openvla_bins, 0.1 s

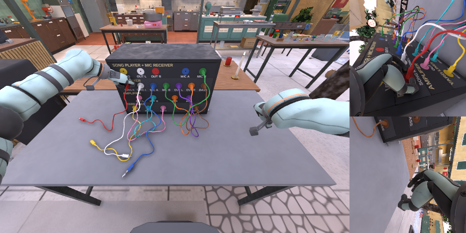R 334 14 441, 53 55 64, -3 -75 66, 14, tips 15 21 90, 14 58 91, 5 36 62. L -239 -152 597, 5 22 97, -100 4 4, 15, tips 17 -20 91, 15 -58 91, 5 -37 58. Base. Head 0 35. Camera 521, 0 -70 -71

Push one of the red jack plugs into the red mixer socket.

128 128 128 128 128 128 44 128 128 128 128 128 128 128 128 128 128 132 125 128 128 128 15 128 122 126 129 133 126 128 128 127 128 128 128 128 128
